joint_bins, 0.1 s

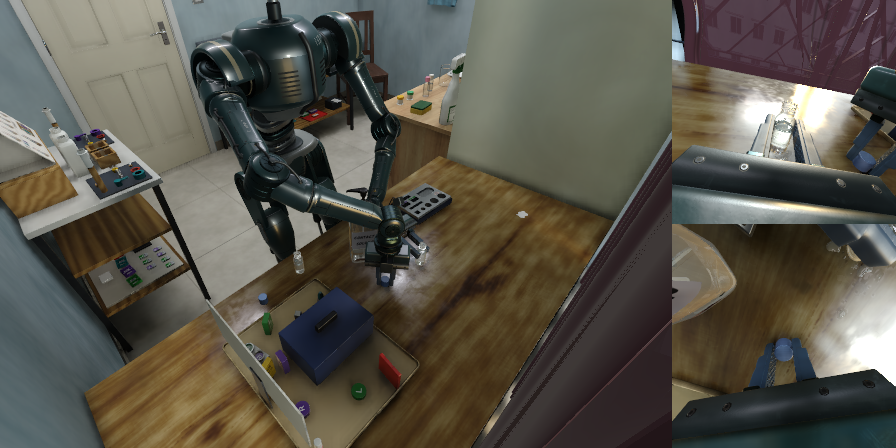R joints 67 21 -99 62 -102 65 -77, 524 -150 15, 0 -1 -100, 85 53 -1, 23. L joints 35 9 -87 62 -60 -53 -61, 552 -20 45, 96 -22 -14, -22 -97 0, 26. Torso joints 452. Base. Camera 854 -678 744, -53 55 -65, 75 66 -5

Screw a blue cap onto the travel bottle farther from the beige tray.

128 128 128 128 128 128 128 42 128 128 128 128 128 128 128 50 128 128 128 128
